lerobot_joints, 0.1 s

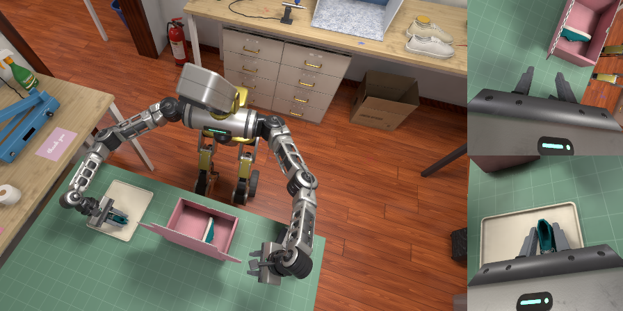R joints 72 55 -59 66 -65 91 -76, 523 -302 866, 4 67 -74, 100 -6 0, 30. L joints 104 30 -75 37 -70 104 -70, 583 238 1019, 3 -50 -87, -100 -6 0, 44. Torso joints 269. Base. Camera 684 198 1917, -46 -10 -88, -22 98 0
{"right_j1.pos": 72.3, "right_j2.pos": 54.8, "right_j3.pos": -59.1, "right_j4.pos": 65.7, "right_j5.pos": -64.9, "right_j6.pos": 91.1, "right_j7.pos": -75.7, "right_grip.pos": 27, "left_j1.pos": 103.8, "left_j2.pos": 29.9, "left_j3.pos": -74.8, "left_j4.pos": 37.2, "left_j5.pos": -70.0, "left_j6.pos": 104.5, "left_j7.pos": -69.6, "left_grip.pos": 40, "t1.pos": 268.8, "forward.pos": 0.0, "left.pos": 0.0, "turn_left.pos": 0.0}

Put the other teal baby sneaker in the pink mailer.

{"right_j1.pos": 72.4, "right_j2.pos": 56.0, "right_j3.pos": -58.8, "right_j4.pos": 68.0, "right_j5.pos": -64.8, "right_j6.pos": 89.9, "right_j7.pos": -72.8, "right_grip.pos": 0, "left_j1.pos": 103.8, "left_j2.pos": 30.0, "left_j3.pos": -74.8, "left_j4.pos": 37.5, "left_j5.pos": -69.9, "left_j6.pos": 104.4, "left_j7.pos": -69.5, "left_grip.pos": 40, "t1.pos": 268.8, "forward.pos": 0.0, "left.pos": 0.1, "turn_left.pos": 0.0}
